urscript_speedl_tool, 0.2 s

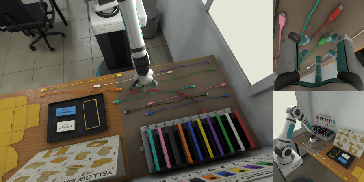R 38 748 362, 12 99 3, 7 -4 100, 67, tips 0 -42 147, 39 -13 147, 24 33 146, -25 33 147, -39 -13 147. Base. Camera 1599, -2 92 39, 100 2 0

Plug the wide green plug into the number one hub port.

speedl(in_tool([0.006, -0.001, 0.042, 0.00, 0.00, 0.00]), a=5)
rq_move(146)
set_thumb([0.000, 0.000, 0.000])
set_index([0.000, 0.000, 0.000])
set_middle([0.000, 0.000, 0.000])
set_ring([0.000, 0.000, 0.000])
set_little([0.000, 0.000, 0.000])
set_base([0.000, 0.000, 0.00])
